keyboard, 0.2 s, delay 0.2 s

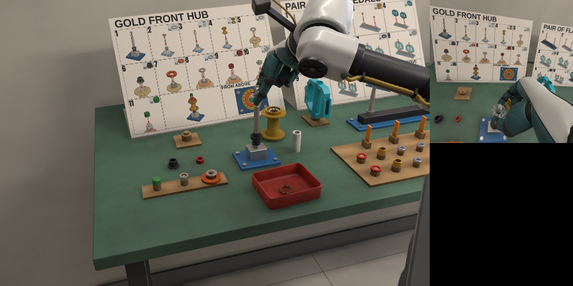R 75 308 733, -45 89 4, 9 1 100, 14, tips 15 26 124, 15 65 126, 7 45 63, -10 43 56, -22 42 51. Base. Camera 458, -2 50 87, 100 4 0

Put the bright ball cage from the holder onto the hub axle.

> f23 x14
